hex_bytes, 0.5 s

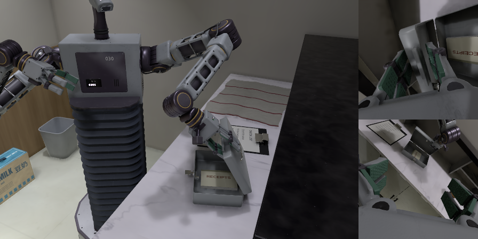R -373 382 912, 87 47 -11, 4 -29 -95, 112. L 170 535 769, 74 67 -6, -67 74 6, 41. Camera 1638, 1 49 87, 100 -1 0

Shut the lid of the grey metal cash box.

7FC8037FD800800800002805CC67AE6A07FA8086B1
